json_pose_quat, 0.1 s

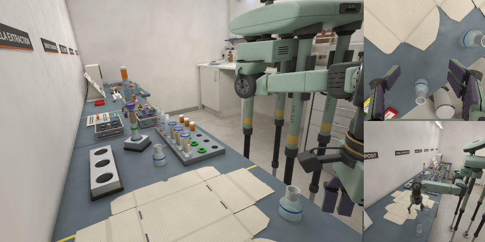R 518 546 899, 0 -1 -100, -70 -71 0, 92. Base. Camera 831 650 1200, -34 -87 -36, -91 40 -8
{"arm": {"position": [0.518, 0.546, 0.899], "rotation": [0.002, 0.925, -0.380, 0.002], "gripper": 0.092}, "base": [0.000, 0.000, 0.000]}

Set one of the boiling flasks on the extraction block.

{"arm": {"position": [0.486, 0.593, 0.897], "rotation": [0.000, 0.925, -0.380, 0.000]}}
